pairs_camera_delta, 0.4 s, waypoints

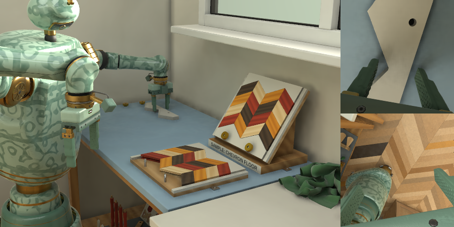R -212 96 1117, 0 96 29, -29 27 -92, 110. L -45 -28 2199, 1 96 28, 87 -15 48, 58. Base. Camera 628, 0 -96 -29

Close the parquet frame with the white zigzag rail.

R: position x=+0 y=+0 z=+0 | L: position x=+0 y=+0 z=+0 grip=-34
